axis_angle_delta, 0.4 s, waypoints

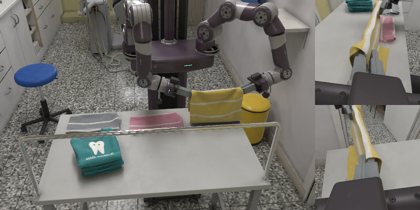R 378 51 971, 21 93 -29, 97 -16 19, 2. L 377 263 970, 18 -94 -28, -97 -14 -18, 10. Base. Camera 1493 -202 1696, -82 7 -57, 9 100 -1

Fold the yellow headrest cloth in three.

right position: 4.5 -0.2 -5.2; rotation: -0.42 -0.87 0.25 6.0; gripper: 0.0
left position: 4.5 0.1 -5.2; rotation: 0.40 -0.89 -0.22 6.1; gripper: 0.6
base: 0.0 0.0 0.0
